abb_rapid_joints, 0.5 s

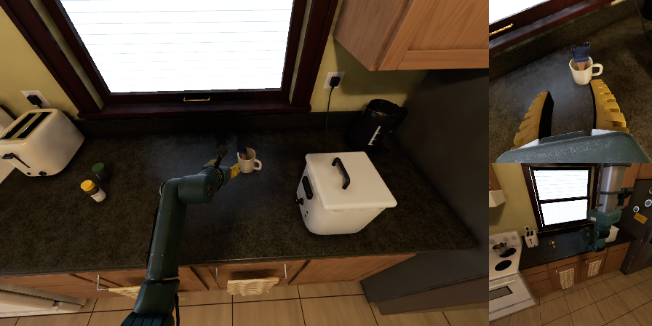R joints -67 2 40 68 -13 -55 13, 326 522 168, 48 68 -55, 83 -56 2, 65. Torso joints 438. Base. Camera 227 73 702, 23 61 -75, 94 -35 0
MoveAbsJ [-67.4,2.3,39.9,67.7,-12.6,-54.6,12.6], vmax, fine, tool0;
g_MoveTo 64.9;
Set_torso [437.8];
Set_base [0.0,0.0,0.0];

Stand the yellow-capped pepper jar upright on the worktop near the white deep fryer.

MoveAbsJ [-80.7,-10.2,47.9,80.1,-11.3,-69.9,8.6], vmax, fine, tool0;
g_MoveTo 68.9;
Set_base [-0.1,-0.1,0.0];
